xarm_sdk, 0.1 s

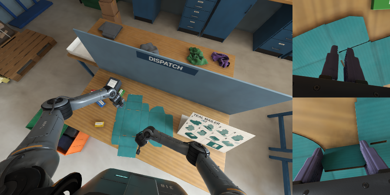R 180 37 845, 0 0 -100, -7 100 0, 69. L 436 289 864, 0 0 -100, 88 -48 0, 16. Base. Head 10 69. Camera 215 10 1763, 36 6 -93, 18 -98 0
right.set_servo_cartesian([180.3, 37.4, 845.2, 180.0, -0.1, -175.9])
right.set_gripper_position(621)
left.set_servo_cartesian([435.7, 289.5, 864.1, 180.0, 0.0, 61.2])
left.set_gripper_position(145)
base.move(0.0, 0.0, 0.0)
head.move(10.1, 68.8)

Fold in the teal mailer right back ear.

right.set_servo_cartesian([179.0, 33.1, 844.2, 180.0, -0.1, -174.4])
right.set_gripper_position(539)
left.set_servo_cartesian([437.5, 308.1, 864.1, 180.0, 0.0, 66.7])
base.move(0.0, -0.1, 0.0)
